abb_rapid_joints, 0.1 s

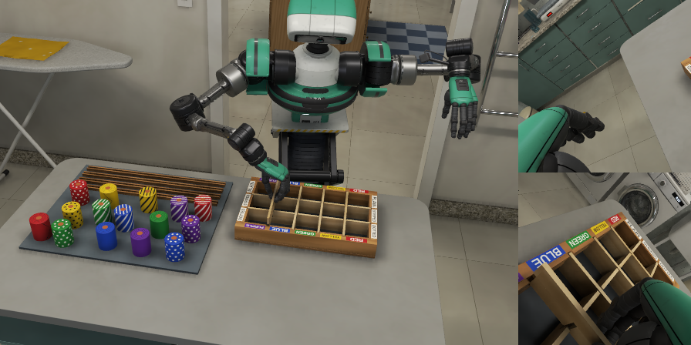R joints 72 50 -55 97 98 -77 -55, 522 -145 83, 11 -2 -99, -4 100 -2, 1, tips 15 39 124, 21 56 125, 4 53 125, -13 50 121, -28 52 109. L joints 110 90 -64 119 89 -88 29, 442 363 293, 0 0 -100, -100 0 0, 96, tips 15 12 123, 21 -106 124, 4 -106 125, -13 -107 122, -28 -104 102. Torso joints 189. Base. Camera 1873 -212 1057, -83 1 -55, 0 100 2
T_ROB_R: MoveAbsJ [71.7,49.7,-55.0,97.0,97.6,-77.2,-55.0], vmax, fine, tool0;
T_ROB_R: g_MoveTo 0.7;
T_ROB_R: Set_thumb [15.1,39.2,124.2];
T_ROB_R: Set_index [20.8,56.5,125.0];
T_ROB_R: Set_middle [3.7,53.3,125.0];
T_ROB_R: Set_ring [-12.9,49.9,121.3];
T_ROB_R: Set_little [-27.6,51.6,109.4];
T_ROB_L: MoveAbsJ [109.8,89.9,-64.2,119.3,88.7,-87.8,29.5], vmax, fine, tool0;
T_ROB_L: g_MoveTo 96.0;
T_ROB_L: Set_thumb [15.1,12.0,123.1];
T_ROB_L: Set_index [21.1,-105.7,124.2];
T_ROB_L: Set_middle [4.0,-106.2,125.3];
T_ROB_L: Set_ring [-12.5,-106.9,121.6];
T_ROB_L: Set_little [-28.1,-104.4,102.2];
Set_torso [188.5];
Set_base [0.0,0.0,0.0];

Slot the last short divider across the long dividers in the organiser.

T_ROB_R: MoveAbsJ [71.0,50.1,-55.1,97.9,96.6,-75.9,-55.4], vmax, fine, tool0;
T_ROB_R: g_MoveTo 0.3;
T_ROB_R: Set_thumb [13.6,55.3,118.1];
T_ROB_R: Set_index [20.4,47.0,121.3];
T_ROB_R: Set_middle [4.2,48.0,122.4];
T_ROB_R: Set_ring [-12.4,47.7,120.3];
T_ROB_R: Set_little [-27.1,51.6,109.3];
T_ROB_L: MoveAbsJ [109.8,89.8,-64.2,119.3,88.7,-87.9,29.5], vmax, fine, tool0;
